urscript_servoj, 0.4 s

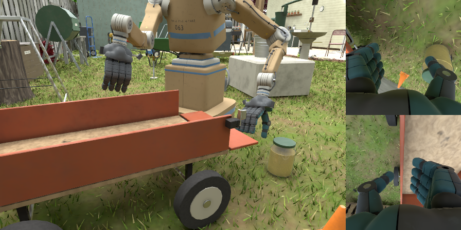R joints 72 -6 60 -9 -100 -39, 741 -17 460, 21 -10 -97, 48 88 1, 49, tips 0 -40 180, 43 34 184, 14 34 184, -14 34 184, -43 34 184. L joints -21 47 98 42 -30 -22, 328 531 219, 44 3 -90, -82 43 -39, 128, tips 0 78 181, 43 -76 183, 14 -76 183, -14 -76 183, -43 -76 183. Torso joints 111. Camera 1434 792 681, -78 -53 -34, -57 82 0
servoj([1.2497, -0.1111, 1.0501, -0.1594, -1.7432, -0.6824]) # right
rq_move(175) # right
set_thumb([0.000, -0.040, 0.180]) # right
set_index([0.043, 0.034, 0.184]) # right
set_middle([0.014, 0.034, 0.184]) # right
set_ring([-0.014, 0.034, 0.184]) # right
set_little([-0.043, 0.034, 0.184]) # right
servoj([-0.3638, 0.8211, 1.7167, 0.7327, -0.5281, -0.3779]) # left
rq_move(47) # left
set_thumb([0.000, 0.078, 0.181]) # left
set_index([0.043, -0.076, 0.183]) # left
set_middle([0.014, -0.076, 0.183]) # left
set_ring([-0.014, -0.076, 0.183]) # left
set_little([-0.043, -0.076, 0.183]) # left
set_torso([0.111])

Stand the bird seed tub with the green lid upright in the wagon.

servoj([1.2808, -0.0983, 1.0795, -0.1507, -1.7966, -0.6954]) # right
rq_move(105) # right
set_thumb([0.000, -0.062, 0.180]) # right
set_index([0.043, 0.056, 0.184]) # right
set_middle([0.014, 0.056, 0.184]) # right
set_ring([-0.014, 0.056, 0.184]) # right
set_little([-0.043, 0.056, 0.184]) # right
servoj([-0.4342, 0.6334, 1.7881, 0.1239, -0.6788, -0.1436]) # left
rq_move(0) # left
set_thumb([0.000, 0.096, 0.180]) # left
set_index([0.043, -0.092, 0.183]) # left
set_middle([0.014, -0.092, 0.183]) # left
set_ring([-0.014, -0.092, 0.183]) # left
set_little([-0.043, -0.092, 0.183]) # left
